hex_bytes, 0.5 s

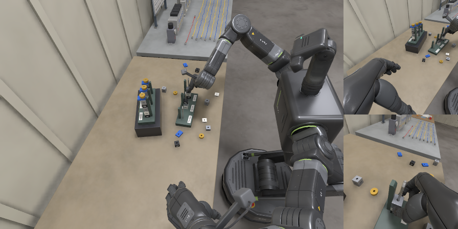R 37 780 820, -41 91 11, 24 -1 97, 10, tips 15 28 124, 15 61 126, 7 44 63, -10 42 56, -22 42 51. L 24 536 151, 28 90 32, 76 0 -64, 96, tips 15 12 123, 21 -106 124, 4 -106 125, -13 -107 122, -28 -104 102. Base. Camera 871, -6 77 63, 100 8 0

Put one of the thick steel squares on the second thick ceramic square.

7F580379E800800800DCD7E971A8327DF8E28468008008008027F38018008008007FF7FB801800800800000800800800800800800800800800800800800800800800800800800
